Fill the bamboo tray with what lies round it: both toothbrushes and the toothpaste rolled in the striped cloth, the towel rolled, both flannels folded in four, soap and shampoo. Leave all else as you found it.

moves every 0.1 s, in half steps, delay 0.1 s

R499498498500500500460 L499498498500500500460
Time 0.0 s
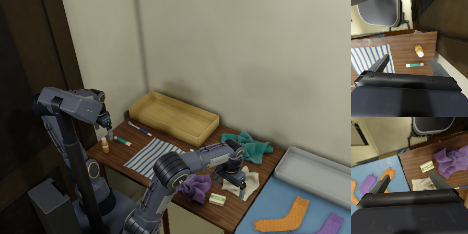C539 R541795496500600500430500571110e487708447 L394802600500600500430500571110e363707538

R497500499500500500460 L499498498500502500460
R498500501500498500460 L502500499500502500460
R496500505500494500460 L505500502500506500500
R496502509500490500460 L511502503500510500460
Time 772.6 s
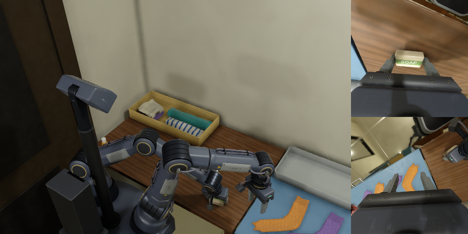C539 R565790473500600500449500586060e491707461 L532841522513594532407500537074e459748523

hold
L498498501502500499497
hold
L497498499500500500497
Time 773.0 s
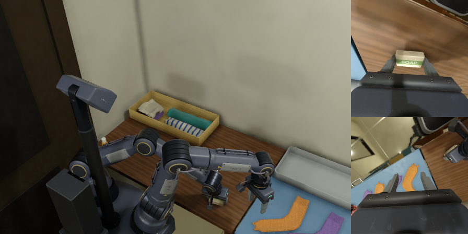C539 R565790473500600500449500586060e491707461 L532841522514593533407500537070e459748523

L497498499500500500497
L497498499500500500497
L497498499500500500497
L497498499500500500497
L497498499500500500497
L497498499500500500497
L497498499500500500497
L497498499500500500497
L497498499500500500497
L497498499500500500497
L497498499500500500497
L497498499500500500497
L497498499499500498497
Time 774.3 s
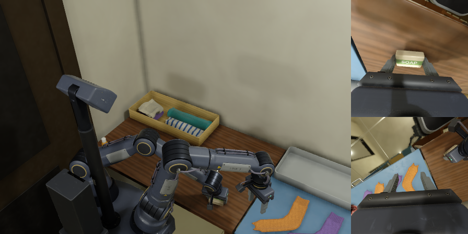C539 R565791473500600500449500586060e491707461 L532841522513594532407500537070e459748523

L497498499501500497497
L498498501502500499497
hold
hold
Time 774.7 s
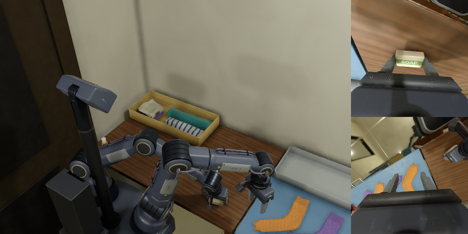C539 R565790473500600500449500586060e491707461 L532841522514593533407501537070e458748523

L496492501e501500509
L496484501
L496474501
L494466502498500501500
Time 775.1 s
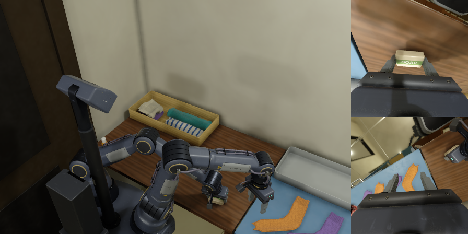C539 R565791473500600500449500586060e491707461 L532839522514593533407500537070e458747525

L492462503
L493460507
L489460512501502502500
L486460519499502503500
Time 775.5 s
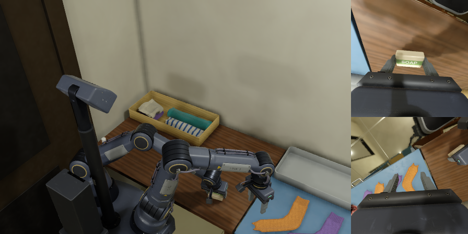C539 R565790473500600500449500586060e491707461 L531832523513594532407500538070e456743526

L480460531498502501500
L477458540497502499500
L474458550497502499497
L473458555497502502497
